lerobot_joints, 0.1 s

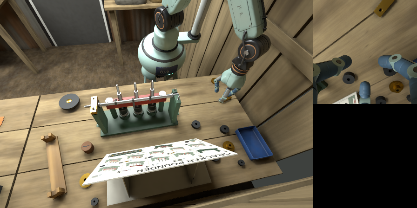R joints -23 17 111 -6 44 3, 393 172 143, 0 -1 -100, 91 42 -1, 46, tips 0 -31 146, 27 16 147, -27 16 146. Torso joints 238. Base. Camera 756 -238 685, -55 14 -82, 19 98 4
{"j1.pos": -23.4, "j2.pos": 17.3, "j3.pos": 110.8, "j4.pos": -6.5, "j5.pos": 43.9, "j6.pos": 3.3, "grip.pos": 32, "thumb_x.pos": 0.0, "thumb_y.pos": -31.0, "thumb_z.pos": 146.4, "index_x.pos": 26.8, "index_y.pos": 15.8, "index_z.pos": 146.7, "middle_x.pos": -26.7, "middle_y.pos": 15.7, "middle_z.pos": 146.3, "t1.pos": 237.8, "forward.pos": 0.0, "left.pos": 0.0, "turn_left.pos": 0.0}

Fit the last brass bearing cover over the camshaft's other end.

{"j1.pos": -30.4, "j2.pos": 20.2, "j3.pos": 112.2, "j4.pos": -8.1, "j5.pos": 40.0, "j6.pos": 17.2, "grip.pos": 32, "thumb_x.pos": 0.0, "thumb_y.pos": -30.6, "thumb_z.pos": 146.2, "index_x.pos": 26.7, "index_y.pos": 15.7, "index_z.pos": 146.7, "middle_x.pos": -26.8, "middle_y.pos": 15.7, "middle_z.pos": 146.2, "t1.pos": 237.8, "forward.pos": 0.0, "left.pos": 0.0, "turn_left.pos": 0.0}
